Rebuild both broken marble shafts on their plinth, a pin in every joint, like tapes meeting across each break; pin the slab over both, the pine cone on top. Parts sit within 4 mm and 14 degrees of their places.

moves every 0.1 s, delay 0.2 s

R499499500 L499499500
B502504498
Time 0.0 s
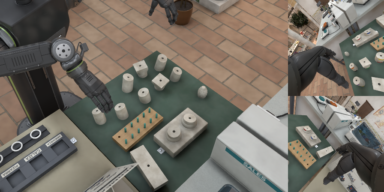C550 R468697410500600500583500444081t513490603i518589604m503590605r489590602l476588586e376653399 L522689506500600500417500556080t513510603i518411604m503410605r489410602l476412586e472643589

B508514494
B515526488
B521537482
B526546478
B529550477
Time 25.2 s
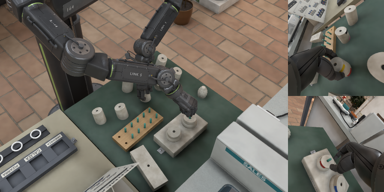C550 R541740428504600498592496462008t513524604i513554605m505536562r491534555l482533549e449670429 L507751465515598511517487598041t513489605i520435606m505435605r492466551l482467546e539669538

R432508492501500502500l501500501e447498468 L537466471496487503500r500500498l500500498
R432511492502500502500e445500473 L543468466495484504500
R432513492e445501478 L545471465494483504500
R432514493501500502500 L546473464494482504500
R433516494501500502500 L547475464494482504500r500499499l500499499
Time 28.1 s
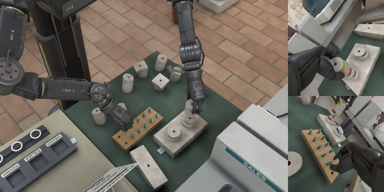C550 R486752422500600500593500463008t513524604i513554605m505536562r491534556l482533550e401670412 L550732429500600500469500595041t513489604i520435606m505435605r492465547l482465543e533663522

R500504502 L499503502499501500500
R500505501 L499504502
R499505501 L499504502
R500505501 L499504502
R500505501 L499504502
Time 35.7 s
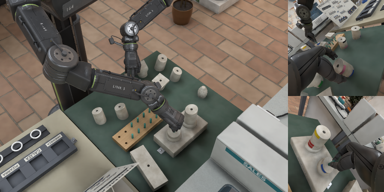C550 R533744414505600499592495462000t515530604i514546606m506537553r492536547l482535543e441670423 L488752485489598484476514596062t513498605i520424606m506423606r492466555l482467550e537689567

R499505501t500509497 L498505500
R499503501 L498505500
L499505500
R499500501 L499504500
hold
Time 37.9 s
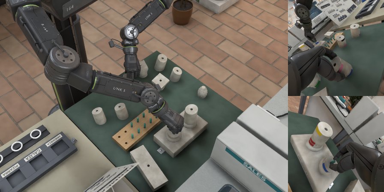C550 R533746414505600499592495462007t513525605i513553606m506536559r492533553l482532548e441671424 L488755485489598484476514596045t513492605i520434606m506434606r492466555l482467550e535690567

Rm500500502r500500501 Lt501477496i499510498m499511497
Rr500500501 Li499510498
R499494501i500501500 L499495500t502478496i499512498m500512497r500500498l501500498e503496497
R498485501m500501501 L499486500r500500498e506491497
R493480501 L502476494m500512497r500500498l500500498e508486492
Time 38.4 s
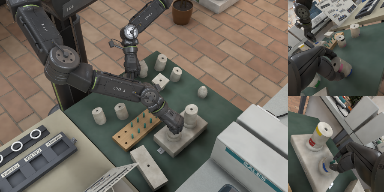C550 R533745414505600499592495462007t513525605i513553606m506536561r492534555l482532550e441671424 L488755485489598484476513596041t512489604i520436605m505436605r492466552l483467547e536690567

R483480501 L507469484501500499500i499511498r500500498l500500498
R468489501500500501500e473488482 L513466471502499499500
R453499500501500502500e461491479 L519466459503499498500t501477496r500500498l500500498
R441509501e455498480 L524469451503499498500
R435516502502500503500 L528472447503499498500
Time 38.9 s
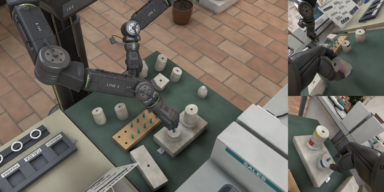C550 R524740414504600498592495462007t513525605i513554606m506537562r492534555l482532550e432666418 L492743476490598486475512596041t513490605i520436605m505436605r492466550l482467545e540683559

R436520502501500503500 L530475447504498497500r500499499l500499499
R440522503501500503500 L532478447504498497500e499473458
R452521502 L533480447504498497500e496473458
R465518502501500502500 L535481447503498497500e493474459
R479513502 L536483447503498497500t502477496r500499499l500499499
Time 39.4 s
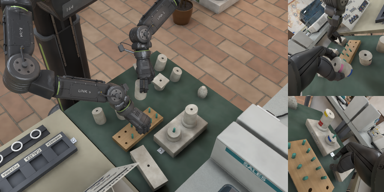C550 R499748414502600499592498462007t513525605i513554606m506537562r492534555l482532550e411669412 L505734453494600492474506596041t513490605i520436605m505436605r492465548l482466543e540671541

R489507502 L537485448503498497500
L537487448503498497500
L537488449503498497500
L536491451502498497500
L533495456502498498500
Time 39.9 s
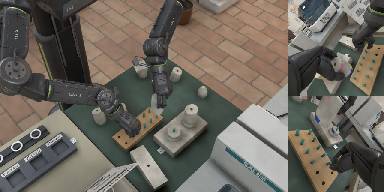C550 R493752415500600500592500462007t513525605i513554606m506537562r492534555l482532550e407670412 L523728427498600499471501596041t513490605i520436605m505436605r492464547l482465542e533663523

L527500465
L520504476
L512506487
R500499502 L506505496
hold
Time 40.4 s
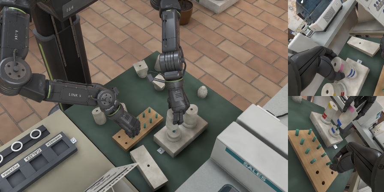C550 R493752415500600500592500462007t513525605i513554606m506537562r492534555l482532550e407670412 L533729414499600500470499595041t513490605i520436605m505436605r492464547l482465542e521666509

hold
hold
hold
hold
hold
R500499502 L500498504
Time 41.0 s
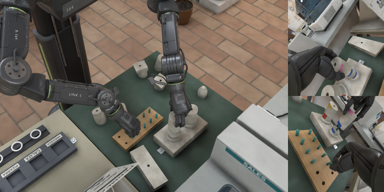C550 R493752415500600500592500462007t513525605i513554606m506537562r492534555l482532550e407670412 L533730413500600500470500595041t513490605i520436605m505436605r492464547l482465542e520667509

hold
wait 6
R501501501 L500499502500500499500
R501502501 L500501502
R501504501500499500500 L499503502e495509499
R500505502 L499504502
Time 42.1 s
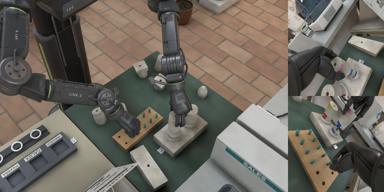C550 R494752415500600500592500462007t513525605i513554606m506537562r492534555l482532550e408670412 L534730414500600500470500595041t513490605i520436605m505436605r492464547l482465542e520667509

R500505502 L499504503
R499505502 L500504503
R499505501 L499504502
R499505501 L499503502
R500505501 L499503502
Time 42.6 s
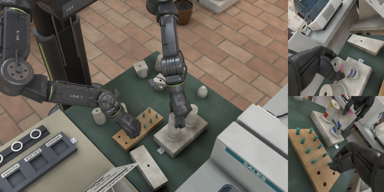C550 R494755415500600500593500463007t513525605i513554606m506537562r492534555l482532550e408672413 L534733414500600500470500595041t513490605i520436605m505436605r492464547l482465542e519670509

R500504502 L500504502
R500502502 L500504502
L499504502
L499504503
L499504503
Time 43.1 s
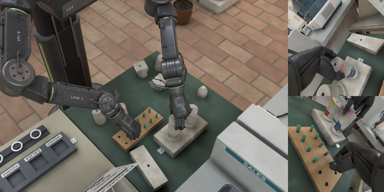C550 R494757415500600500593500462007t513525605i513554606m506537562r492534555l482532550e409673413 L534735414500600500470500595041t513490605i520436605m505436605r492464547l482465542e517671508

L500503502
L499502502
hold
hold
hold
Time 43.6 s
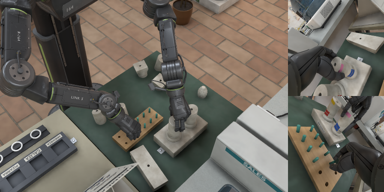C550 R494757415500600500593500462007t513525605i513554606m506537562r492534555l482532550e409673413 L534737414500600500470500595041t513490605i520436605m505436605r492464547l482465542e516673508

R499499501 Lt500479496i498510498m501510497
R499499501500501500500t499504500i500495500 L500500502t500485498i498507499m501507498
Rt500506500i501492500 Lt500495500i500502500m500503500
Rt500506500 Lt500501500i501500500m499500500
Rt500506500i501492499 Lt500501500i501499500m499499500
Rt500502499i501496499 Lt500501500i500498500m500498500
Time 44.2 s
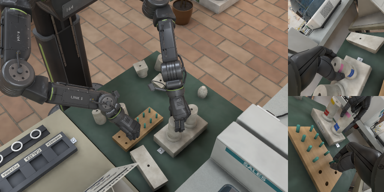C550 R494757415500600500592500462000t513530605i513548606m506537562r492534555l482532550e408673413 L534737414501600500470500595044t513491605i520435605m505435606r492464547l482465542e516673508

Rt500506498i501492497r500500499 Lt500502500i500497500m500497500
Rt501510496i502488496m500500497r500500497l500500498 L499499503t500505500i500494500m500493500r500501501l500500501
Rt501512496i501491497l501500498 Lt500507500i500491500m500490500r500502503l501502502
Rt501512496i501493497 Lt500504500m500492500r500501505l500501503
Ri501494497m500500497r500500498l501500498 Lr500501504l500501505
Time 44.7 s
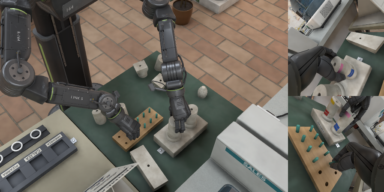C550 R494757415500600500592500462000t512528605i514544605m506537559r492534553l483532548e408673413 L534738414500600500470500595058t513497605i520427606m505426606r492466549l482466544e516673508

R499498501t502512496r500500498 L499497502l500501504
R500493501 L499489502r500500502
R500485502m500500497r500500498l500500498 L499479503r499499503l501501502
R504476503 L500471506
R509469504e505483496 L499468512r500500502
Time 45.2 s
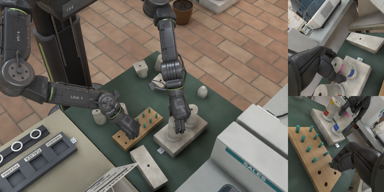C550 R494755415500600500592500462000t513528605i514544605m506537557r492533551l483533546e408672413 L533735414501600500470500595061t513498605i520424605m505424606r492466553l482467548e518671509

R519463506500500499500m500500498r500501498l500501499e512479496 L498472526500501502500
R528457508 L498478542500503502500l500499501
R537456511 L498487556500504503500e542490553
R543457513i501494498m500501499r499501499l500501499 L497494565500505504500e539492559
R547460514499500499500 L496500569500505505500e533496562
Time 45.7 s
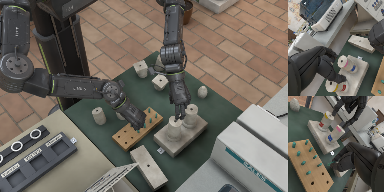C550 R503739417501600500592499462000t513528605i514544605m506537553r492534548l482533544e413664411 L533724426500600499472500596061t513498605i520424605m505424606r492466555l482467550e532665523

R549464515 L495504569500506505500e526500562
R552469515 L495507569501506506500e520501562
R554474515499500499500 L495510568501507506500e515500562
R557480516499500498500i501495498r500501499l500501499 L496512568501507506500
R557486516 L496513568500507506500
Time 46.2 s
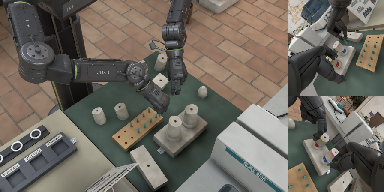C550 R525724422502600500592498462000t513528605i514544606m506538553r491535548l482534543e432657416 L531726455493600499480500598061t513498605i520424605m505424606r492466555l482467550e544664550

R552494515 L496514567500507506500
R545501513 L495516567500507505500
R533506509 L495518566501506505500
R522508506 L495520565501506505500
R511506502 L495521564501506504500
